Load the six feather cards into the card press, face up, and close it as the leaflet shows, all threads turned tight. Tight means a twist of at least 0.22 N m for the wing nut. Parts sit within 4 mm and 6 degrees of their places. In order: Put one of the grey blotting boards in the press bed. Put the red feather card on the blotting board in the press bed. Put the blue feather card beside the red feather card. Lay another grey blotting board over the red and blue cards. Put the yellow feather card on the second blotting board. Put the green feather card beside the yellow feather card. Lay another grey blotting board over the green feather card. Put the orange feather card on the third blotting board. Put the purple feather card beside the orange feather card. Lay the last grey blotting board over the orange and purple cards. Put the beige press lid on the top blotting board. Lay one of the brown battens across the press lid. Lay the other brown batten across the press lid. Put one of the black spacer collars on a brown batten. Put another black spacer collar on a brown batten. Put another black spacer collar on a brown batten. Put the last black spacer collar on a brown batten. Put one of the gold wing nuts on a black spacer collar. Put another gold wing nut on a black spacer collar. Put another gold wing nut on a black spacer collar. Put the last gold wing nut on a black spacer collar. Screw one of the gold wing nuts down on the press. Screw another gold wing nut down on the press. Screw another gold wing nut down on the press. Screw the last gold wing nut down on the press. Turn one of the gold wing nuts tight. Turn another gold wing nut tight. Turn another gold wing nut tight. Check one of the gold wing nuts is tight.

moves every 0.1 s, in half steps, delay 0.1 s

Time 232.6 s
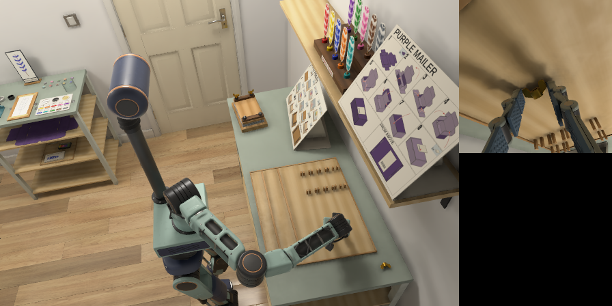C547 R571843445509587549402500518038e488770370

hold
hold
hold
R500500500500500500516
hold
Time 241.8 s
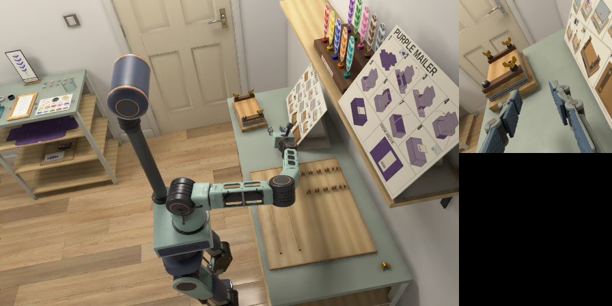C547 R522823577485539591598521507047e517761437

R560508387476518511500e488418442
R560508387476518511500
R560508387479518509496
R560508387479520509500
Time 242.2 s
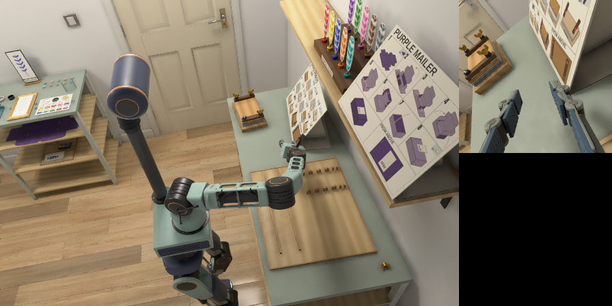C547 R535825552494553585595528489047e515744423

R558506389479520509497
R560506389479520509500
R560508387481522509500
R560508387481524507500
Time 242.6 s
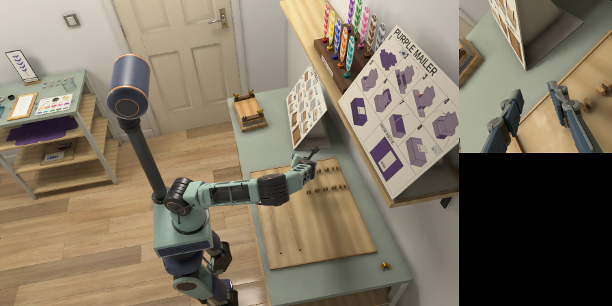C547 R547826527503565576590532470042e509728416

R558508387481524507500e473452488
R558506389481522507500e475458493
R558506389481524505496
R560506387481526503500
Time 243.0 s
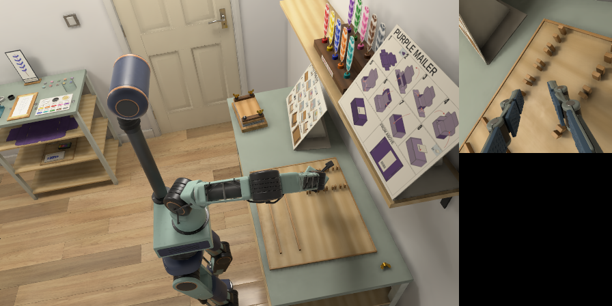C547 R560828502512575565581531450042e503718412

R557508391483524504496
R560508387483526504500
R560508387483526504500
R558506389483526504500e495492505
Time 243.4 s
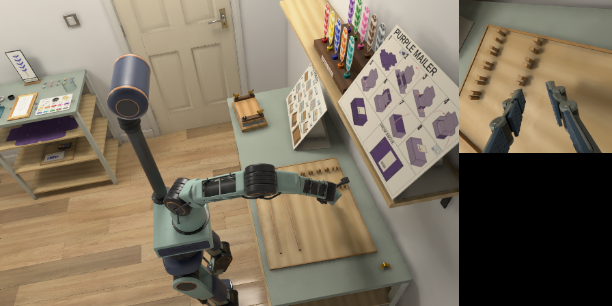C547 R573829477521583553568526432037e500712413

R558508387484528502500
R558508387484528500500
R557506391486526500500
R558506387486528500500
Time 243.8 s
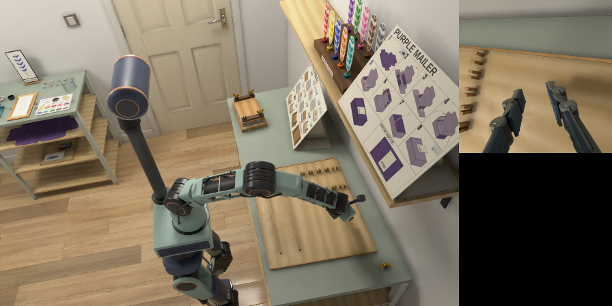C547 R586831452529588538552519417037e499712414

R556508389486528498500
R558508387486528496500
R558506387486528496500e516526500
R558506387486528496500e518532498
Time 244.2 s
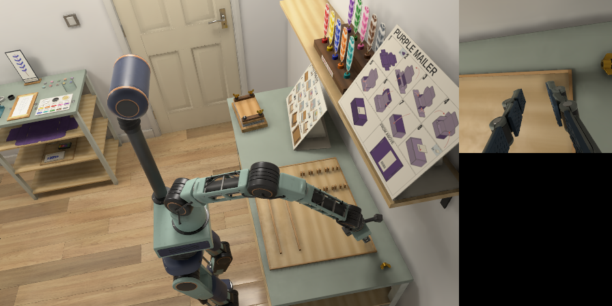C547 R598832427536591523534510407037e502715415

R555506392488528496500e520536501
R544506413491522495500
R533504434491516495500
R519504464494510497500
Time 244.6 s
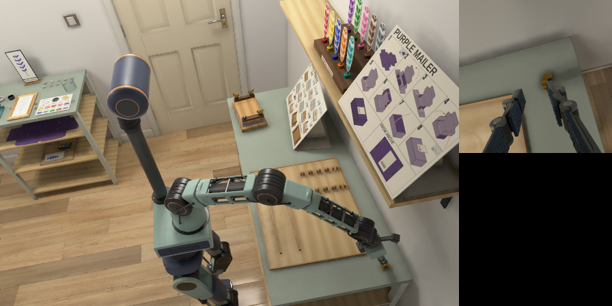C547 R609833406541591509517502401037e506723414

hold
hold
hold
R506520501498502498500
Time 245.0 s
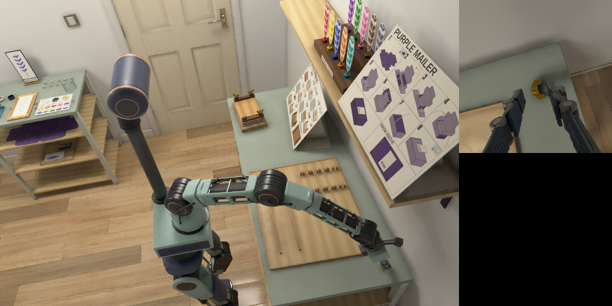C547 R610833403542591506514501401037e507725415

R512542504498504498500
R512550504498504500500
R510540501
R506524501500502498500
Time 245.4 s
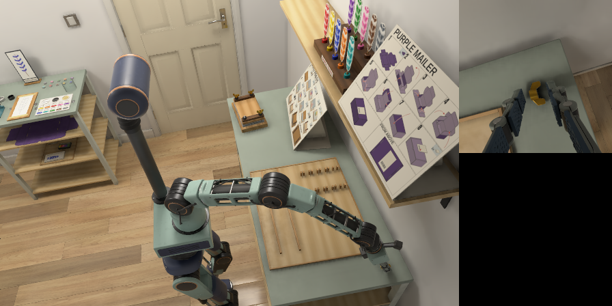C547 R612841403542591504512499401037e510730416

R502508500
hold
hold
hold
R500500500500500500472
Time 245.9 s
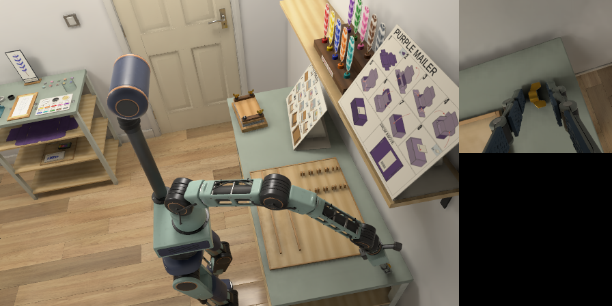C547 R613843404543590504511499401037e510733416

hold
hold
hold
hold
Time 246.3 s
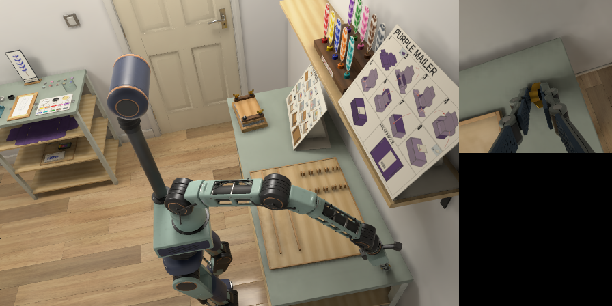C547 R613843404543590504511499401013e510733416

hold
hold
R500502500500500500496
hold
hold
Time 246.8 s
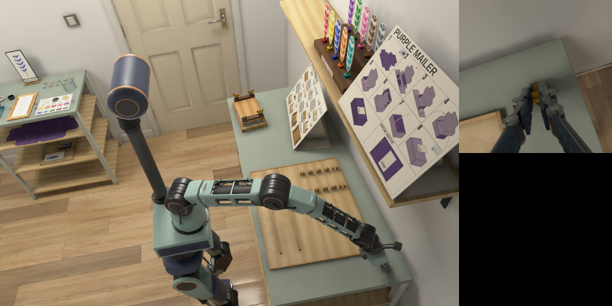C547 R613843404543590504511499401012e510732416

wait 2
R487474508
R467452520
R438458540
R409490558
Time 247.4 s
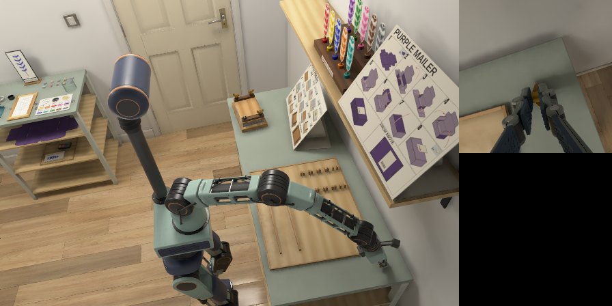C547 R610838406544590504511499401012e508725417

R398506567
R396506568
R398506565
R403508561
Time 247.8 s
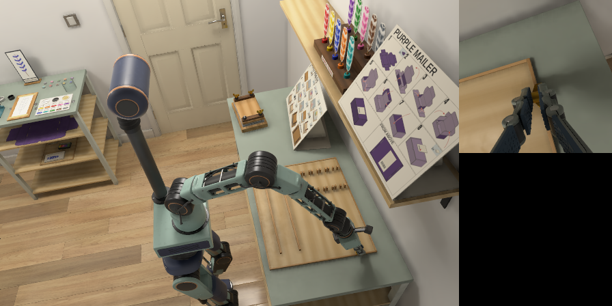C547 R589837419544590504511499401012e500709422

R429516545
R460524527
R484520512
R495508503500500502521
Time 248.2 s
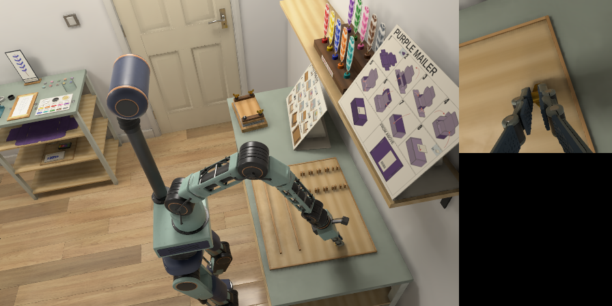C547 R573840429544590504511499401012e496703424

hold
hold
hold
hold
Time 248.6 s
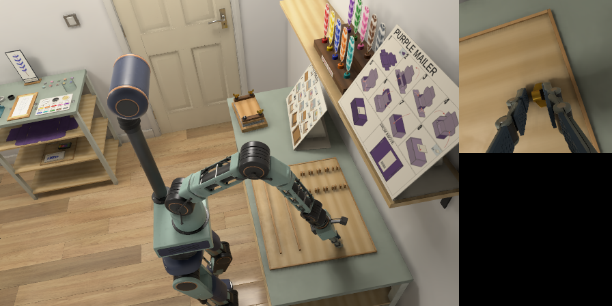C547 R573841430543590504511499401032e496703425

hold
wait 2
R500482498496480501500
R500466498490458501504
R500468498482432500500
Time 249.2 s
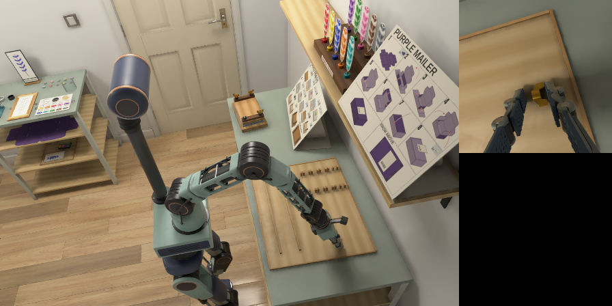C547 R573840430542590505517498401033e495703424

R500482502478412499505
R502488500478404497500
R501488496481402493500
R501488496483402490500
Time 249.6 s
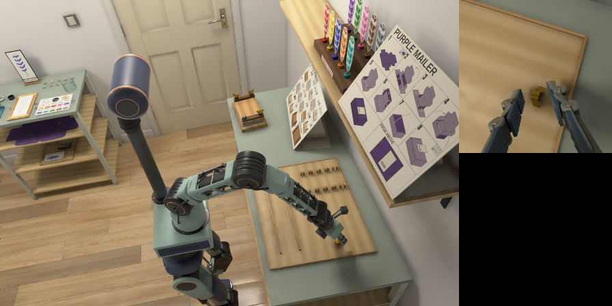C547 R573835429537592515570484431039e492702412

R501488496484402486505e484536411
R503488496486400482500e482544409
R503488496489404480503e483552417
R501490494489404478500e484558423
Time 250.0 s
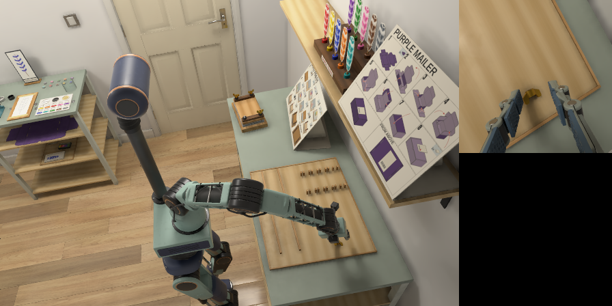C547 R573832428529591528595470499044e489709394

R501490494491404475503
R501490492494404471500
R501494492496404469500
R501496492499404465500
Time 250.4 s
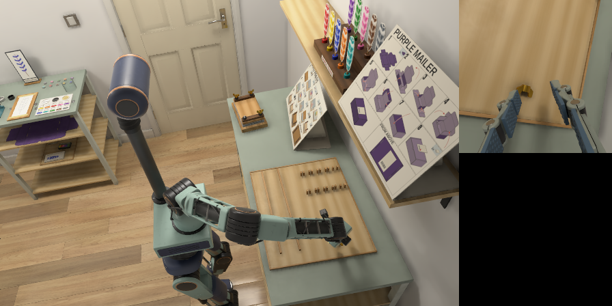C547 R573830427521589539565457563050e485722379

R501498490499406464504e496584457
R502500488501406460500e497584465
R501504490504408458500e503580478
R501508492506408454500
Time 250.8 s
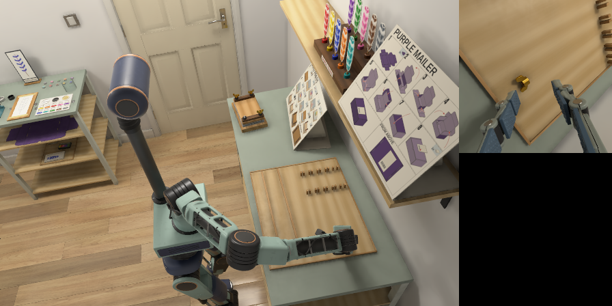C547 R573829424512585551495450586054e484740369

R501508492509412453500
R501510492511412449500
R501510494513414447500
R501510494514416445500e520566517
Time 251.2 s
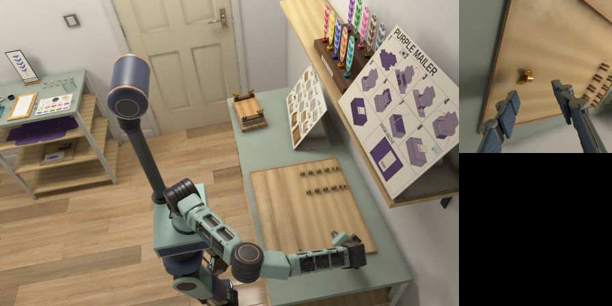C547 R573831422503579561427460556054e486756368

R501510494516420446500e519560521
R501512494514436454500
R500508498511454465500
R500500498507474481500
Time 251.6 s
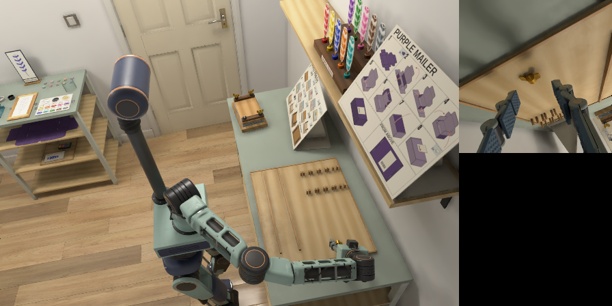C547 R573834421494572569400491501054e490769372

hold
hold
hold
R501510510498504500473
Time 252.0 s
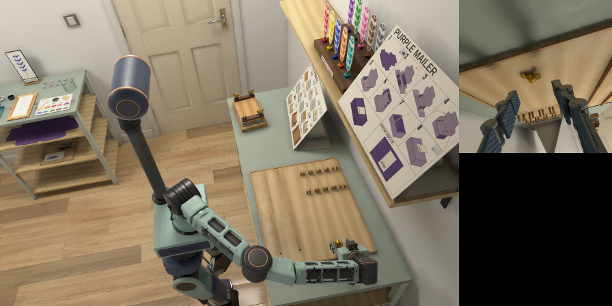C547 R573834421492570571401500489054e492770374

R499520522498508500471
R497522522498508500500
R500520514500506500500
R501516506
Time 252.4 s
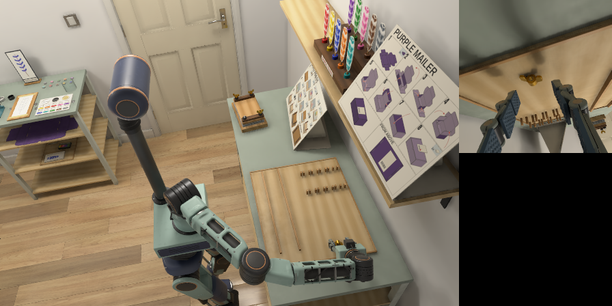C547 R573837424495571570400500494054e490771372

R500512502
R500510500
R500510498
R501510496
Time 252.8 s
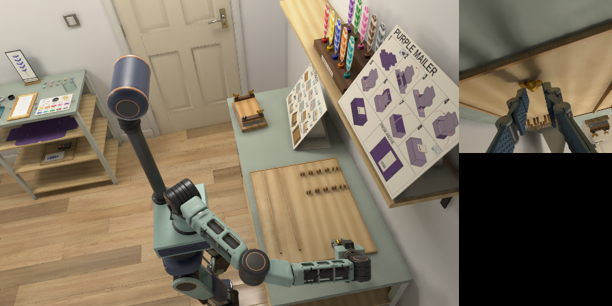C547 R573840425496571570400500495025e490772372

R501506494
R501504496
R501504496
hold
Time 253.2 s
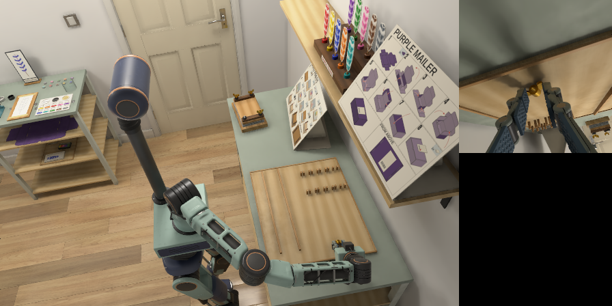C547 R573842424496571570400500495025e490773372

R500500498498500500504
R500494498
R501488496500500500529
R499484496
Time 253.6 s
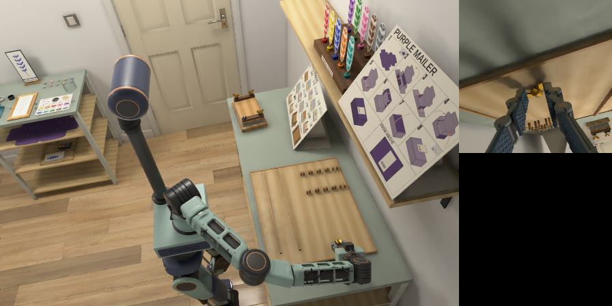C547 R573842423496572570400500495029e490773372

R499482494
R501488496
R500496498
hold
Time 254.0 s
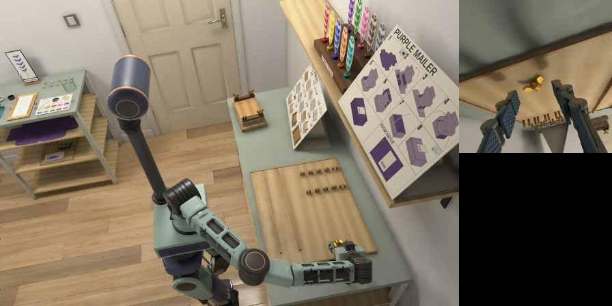C547 R573838422496571570400500495054e489771372

hold
R503500510490478497473
R505500521482458496470
R507500525480456495500
